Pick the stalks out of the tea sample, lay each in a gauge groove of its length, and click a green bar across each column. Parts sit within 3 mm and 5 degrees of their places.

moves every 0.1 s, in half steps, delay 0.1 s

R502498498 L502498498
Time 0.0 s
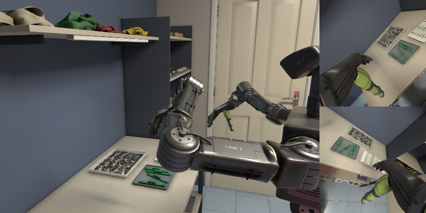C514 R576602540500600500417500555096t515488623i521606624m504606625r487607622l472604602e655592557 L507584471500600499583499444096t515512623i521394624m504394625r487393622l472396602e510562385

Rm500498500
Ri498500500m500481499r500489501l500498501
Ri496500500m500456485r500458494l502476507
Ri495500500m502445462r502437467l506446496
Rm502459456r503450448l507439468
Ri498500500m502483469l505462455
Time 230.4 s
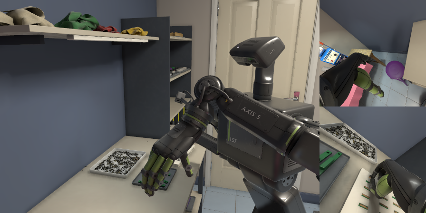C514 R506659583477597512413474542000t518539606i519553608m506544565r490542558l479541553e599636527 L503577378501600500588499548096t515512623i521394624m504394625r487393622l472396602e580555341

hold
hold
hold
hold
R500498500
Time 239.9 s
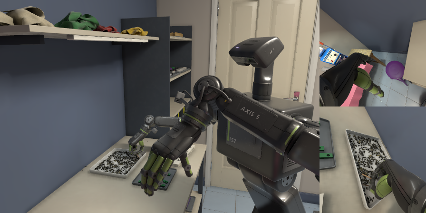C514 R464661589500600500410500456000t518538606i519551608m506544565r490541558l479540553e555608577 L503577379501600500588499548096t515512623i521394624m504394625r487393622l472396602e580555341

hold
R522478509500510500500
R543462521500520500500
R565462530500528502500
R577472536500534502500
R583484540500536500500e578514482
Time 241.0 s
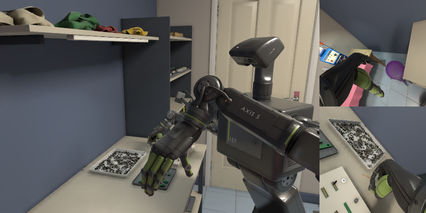C514 R494654604500600500400500502000t518538606i519551608m506544565r490541558l479540553e584613570 L503577379501600500588499548096t515512623i521394624m504394625r487393622l472396602e580555341

R581500538500536498500e549508469
R581500540500536498500
R579510540500536500500
R573522534500532500500
R551530523500522498500t500503499m500501500r499501499l500501499
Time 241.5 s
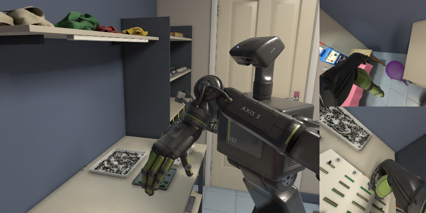C514 R516655615500600500407500537000t518538606i519551608m506544565r490541558l479540553e597617561 L503577379501600500588499548096t515512623i521394624m504394625r487393622l472396602e580554341

R524532511500512498500
R508520502502504500500
R502506500
hold
hold
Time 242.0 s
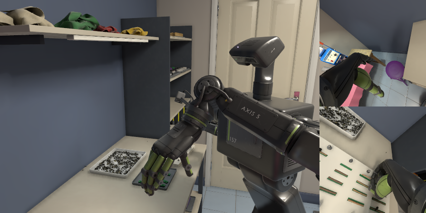C514 R523661619500600500412500547000t518538606i519551608m507545565r490542558l478541553e599619557 L503577379501600500588499548096t515512623i521394624m504394625r487393622l472396602e580554341

hold
hold
hold
R498498498
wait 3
R502502494498504500500
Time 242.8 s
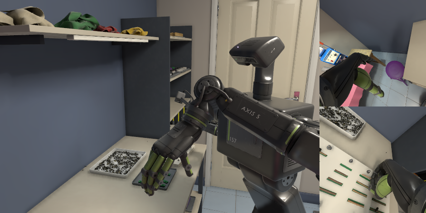C514 R523661619500600501412500547000t518538606i519551608m507545565r490542558l478541553e599619557 L503577379501600500588499548096t515512623i521394624m504394625r487393622l472396602e580554341

R502508492498506500500
R502510494
R502510496500502500500
R500506496
Rt499502499i500497498
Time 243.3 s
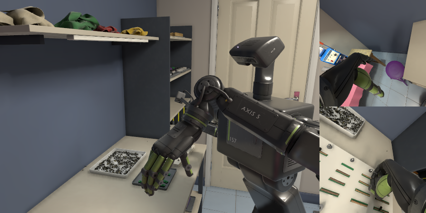C514 R523663618500600500413500550000t518538606i519551608m507545565r490542558l478541553e599620556 L503577379501600500588499548096t515512623i521394624m504394625r487393622l472396602e580554341

Rt500501500i500499500
Rt500499500i500501500
Rt500496500i499503500
Rt500494501i499506500
Rt500494500i499510500m500499503r500498503l501498502
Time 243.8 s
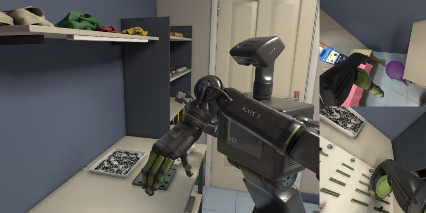C514 R523664618500600500413500549000t517536606i519553607m507545565r490542558l478541553e599620556 L503577379501600500588499548096t515512623i521394624m504394625r487393622l472396602e580554341

R500498498t500499500i498510500m500499504r501497504l500499504
Rt500501500i499508501m500500503r500499506
Rm500500506l500500503
R500492498r500501503
R502484500r500500502l500500502
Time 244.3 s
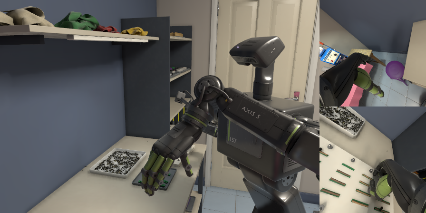C514 R523663617500600500413500549005t517533606i518564608m507544571r490540564l478540557e599620556 L503577379501600500588499548096t515512623i521394624m504394625r487393622l472396602e580554341

R506472512i500498500r500500502
R511464520i500496500m500500501l501500501
R510474516
Rl501499501
hold
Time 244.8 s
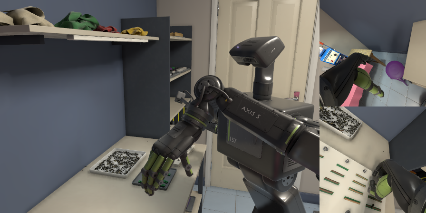C514 R525658621500600500413500549004t517533606i518561608m507543574r490540566l479540559e600617558 L503577379501600500588499548096t515512623i521394624m504394625r487393622l472396602e580554341

hold
R484484490502490500500
R466472485502480500500
R449474479500472500500
R441484476500464500500
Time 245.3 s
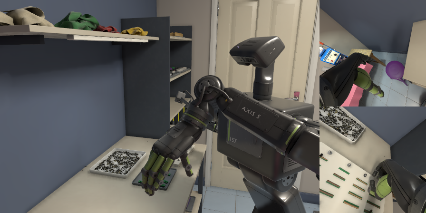C514 R518654618500600500407500538003t517534606i518561608m507543574r490540566l479539560e597615562 L504577379501600500588499548096t515512623i521394624m504394625r487393622l472396602e580554341

R437492474500462500500
R435496472500462500500
R435498472500462500500
R437496472500462500500
R437496472500462500500
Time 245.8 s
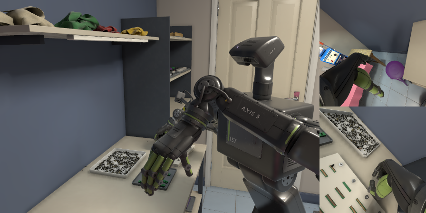C514 R502653612501600500400501506003t517534606i518561608m507543574r490540566l479539560e588614569 L503577379501600500588499548096t515512623i521394624m504394625r487393622l472396602e580554341

R437496474500462502500
R437498474500462502500
R437498472500462500500
R439496474500464500500
R439496474500464500500
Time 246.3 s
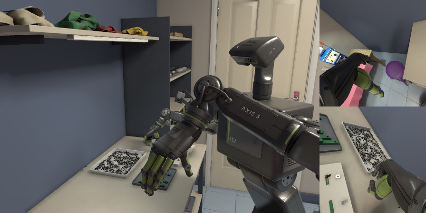C514 R485653605500600500405500470003t517534606i518561608m507543574r490540566l479539560e572611575 L503577379501600500588499548096t515512623i521394624m504394625r487393622l472396602e580555341

R437500474500462502500
R439504474500462502500
R441516474500464500500
R447528476502468500500
R459532481502474500500
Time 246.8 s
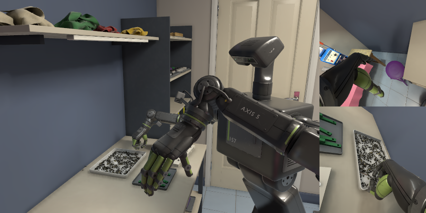C514 R468657598500600500421500439003t517534606i518561608m507543574r490540566l479539560e551607578 L503577379501600500588499548096t515512623i521394624m504394625r487393622l472396602e580555341

R474526487500482500500
R488512492500492502500
R498502498500498502500
hold
hold
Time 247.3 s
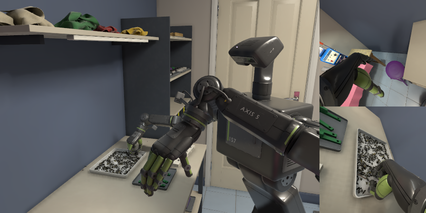C514 R462662596500600500428500431003t517534606i518561608m507543574r490540566l479539560e540606576 L503577378501600500588499548096t515512623i521394624m504394625r487393622l472396602e580555341

R502496498
hold
R508502494
R520508485500498500500
R523516481500496500500
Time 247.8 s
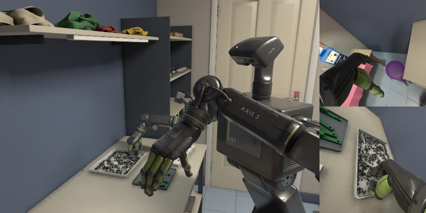C514 R463662595500600500428500431003t517534606i518561608m507543574r490540566l479539560e541606576 L503577378501600500588499548096t515512623i521394624m504394625r487393622l472396602e580555341

R520522483
R512522490
R508518494
R504510496
hold
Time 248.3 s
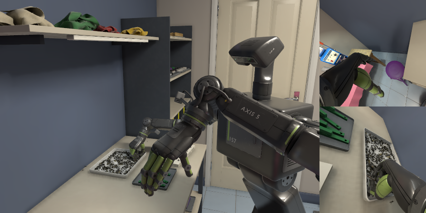C514 R466668592500600500429500430003t517534606i518560607m507543574r490540566l479539560e545610575 L503577378501600500588499548096t515512623i521394624m504394625r487393622l472396602e580555341

hold
Rt500503501i500496501
R504502500t500503500
Rt500503500i500496500
Rt500502500i500495500
